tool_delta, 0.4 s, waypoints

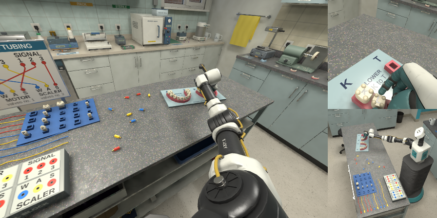R 309 449 773, -25 91 34, 80 0 60, 15, tips 15 25 124, 16 65 125, 7 45 63, -10 43 56, -22 42 51. Base. Head -46 35. Camera 1385, 4 63 77, 100 -6 0

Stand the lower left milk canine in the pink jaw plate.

R528463481504498493510t500494500i500509500m499499510r500496506l501498507 B500500500
